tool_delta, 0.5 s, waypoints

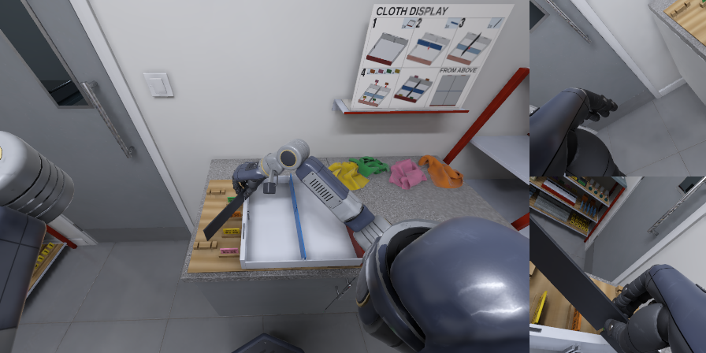R -70 488 421, -15 99 6, -94 -16 29, 0, tips 17 40 123, 21 54 125, 5 50 125, -12 46 121, -28 49 109. L -487 382 38, 1 100 0, 11 0 -99, 96, tips 15 12 123, 21 -106 124, 4 -106 125, -13 -107 122, -28 -104 102. Base. Head -26 44. Camera 645, 0 70 71, 100 0 0

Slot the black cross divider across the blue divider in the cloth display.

R486450492502495531501t501531483i498479489m499492496r501496498l500500500 L500500500 B500500500
